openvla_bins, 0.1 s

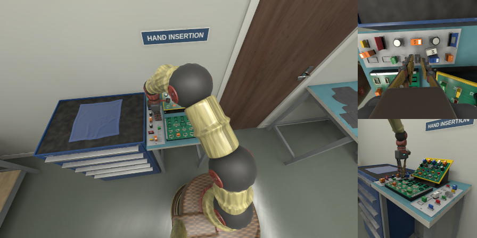R -144 -16 933, 0 55 84, -13 -83 54, 22. Camera 818, 0 -55 -84

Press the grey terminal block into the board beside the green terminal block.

128 129 130 128 128 128 14
